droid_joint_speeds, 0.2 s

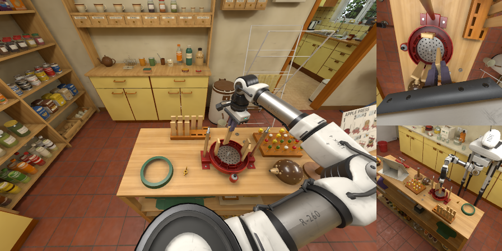R joints 78 100 -83 103 -79 94 -85, 688 -210 229, 0 0 -100, 93 36 1, 9. Torso joints 670. Base. Head 0 44. Camera 252 0 665, 72 0 -69, 0 -100 0

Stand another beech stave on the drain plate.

[0.71, -0.05, 0.18, 0.47, 0.05, 0.07, -0.59, 1.00, 0.000, 0.000, 0.000, 0.00, 0.00, 0.00]
